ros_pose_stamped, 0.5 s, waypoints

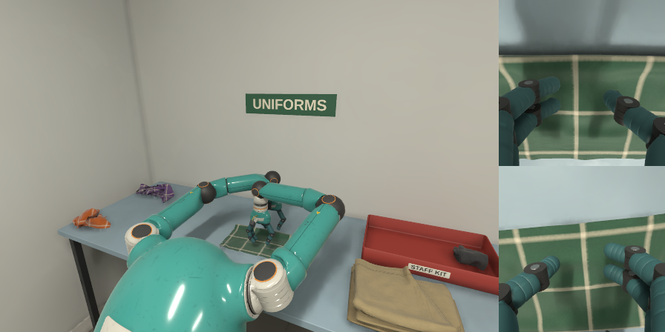R 474 -31 64, 0 0 -100, -2 100 0, 43, tips 0 -31 146, 12 29 147, -12 29 146. L 607 -29 62, 0 0 -100, 1 -100 0, 42, tips 0 30 146, 12 -29 147, -12 -29 146. Base. Camera -437 -462 735, 84 44 -32, 46 -89 -3
right_pose: {position: {x: 0.4740, y: -0.0306, z: 0.0641}, orientation: {x: -0.009, y: 1.000, z: 0.001, w: 0.000}}
right_gripper: {position: 0.0426}
right_thumb: {thumb_x: 0.0000, thumb_y: -0.0305, thumb_z: 0.1458}
right_index: {index_x: 0.0115, index_y: 0.0293, index_z: 0.1468}
right_middle: {middle_x: -0.0115, middle_y: 0.0290, middle_z: 0.1463}
left_pose: {position: {x: 0.6073, y: -0.0290, z: 0.0619}, orientation: {x: 1.000, y: 0.007, z: -0.002, w: 0.002}}
left_gripper: {position: 0.0419}
left_thumb: {thumb_x: 0.0000, thumb_y: 0.0300, thumb_z: 0.1456}
left_index: {index_x: 0.0115, index_y: -0.0290, index_z: 0.1468}
left_middle: {middle_x: -0.0115, middle_y: -0.0290, middle_z: 0.1463}
base: {forward: 0.0000, left: 0.0000, turn_left: 0.000}

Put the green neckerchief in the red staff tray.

right_pose: {position: {x: 0.4753, y: -0.0329, z: 0.0212}, orientation: {x: -0.017, y: 1.000, z: -0.001, w: 0.002}}
right_gripper: {position: 0.0428}
right_thumb: {thumb_x: 0.0000, thumb_y: -0.0308, thumb_z: 0.1455}
right_index: {index_x: 0.0115, index_y: 0.0298, index_z: 0.1467}
right_middle: {middle_x: -0.0115, middle_y: 0.0300, middle_z: 0.1462}
left_pose: {position: {x: 0.6099, y: -0.0269, z: 0.0184}, orientation: {x: 1.000, y: 0.021, z: 0.000, w: 0.004}}
left_gripper: {position: 0.0421}
left_thumb: {thumb_x: 0.0000, thumb_y: 0.0306, thumb_z: 0.1454}
left_index: {index_x: 0.0115, index_y: -0.0295, index_z: 0.1466}
left_middle: {middle_x: -0.0115, middle_y: -0.0292, middle_z: 0.1463}
base: {forward: 0.0001, left: 0.0001, turn_left: 0.000}
